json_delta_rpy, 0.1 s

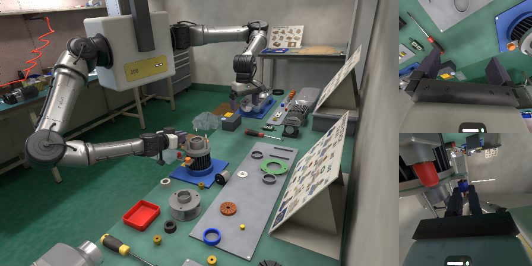R 272 -8 148, -9 96 -25, -100 -9 0, 16. L 400 250 233, 0 0 -100, -38 -92 0, 94. Base. Camera 1029 -589 637, -66 60 -45, 70 71 -8

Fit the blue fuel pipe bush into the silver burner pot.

{"right": {"position": {"x": 0.2, "y": 0.0, "z": -1.4}, "grip": 0.00}}
